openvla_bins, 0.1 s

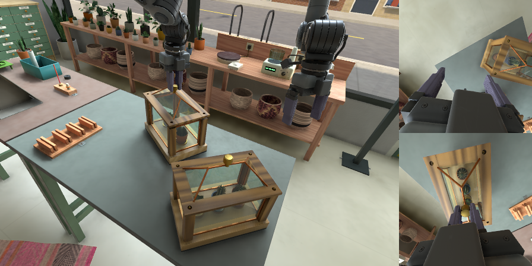R -92 -172 782, -8 79 61, -85 27 -46, 23. L 291 -46 601, -2 87 49, -93 16 -33, 94. Base. Camera 607, 8 -79 -61

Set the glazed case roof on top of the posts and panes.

128 129 129 128 128 128 0 128 128 128 128 128 128 255 128 128 128
